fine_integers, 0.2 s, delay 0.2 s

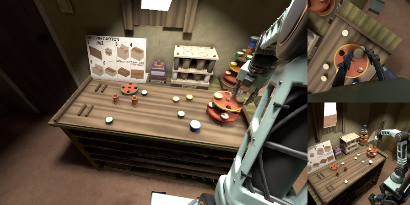R 518 -203 172, 20 -17 -96, -66 -75 0, 51. Base. Head 8 45. Camera 1 146 606, 70 10 -71, 14 -99 0
51831,-20278,17231,28285,-10676,3774,5084,0,0,0,1364,7862

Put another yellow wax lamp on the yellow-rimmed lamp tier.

51942,-20171,19229,28320,-10534,3664,5086,0,2,0,1375,7877
